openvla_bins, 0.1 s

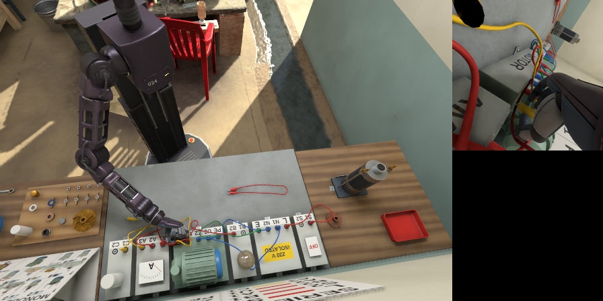R -185 366 875, 29 95 -14, 94 -25 22, 13, tips 14 21 90, 15 57 91, 5 37 63, -9 34 55, -18 33 50. Base. Camera 1026, 3 -45 -89

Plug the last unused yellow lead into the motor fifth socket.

127 127 129 132 131 129 41 128 128 128 128 128 128 128 128 128 128 128 128 128 128 128 128 128 128
